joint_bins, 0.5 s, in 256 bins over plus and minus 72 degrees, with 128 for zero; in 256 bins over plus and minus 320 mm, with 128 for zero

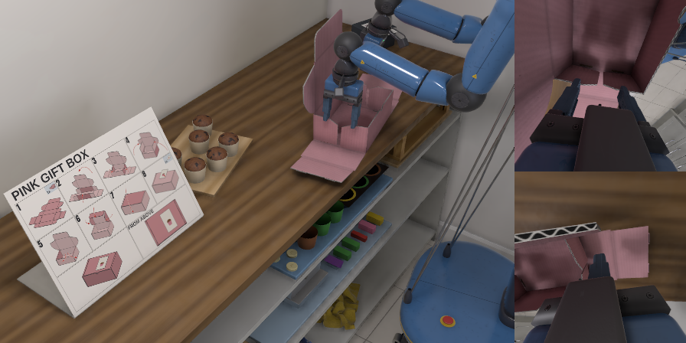R joints -12 7 99 -3 -95 13, 510 -133 111, 20 0 -98, -3 -100 0, 0. L joints -6 9 95 0 -103 -86, 489 168 97, 2 -1 -100, -100 4 -2, 71. Torso joints 806. Base. Camera 38 1744 1105, 33 -74 -59, -91 -41 0

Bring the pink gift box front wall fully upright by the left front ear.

157 121 124 133 136 101 1 128 128 128 128 128 128 194 128 128 128 128
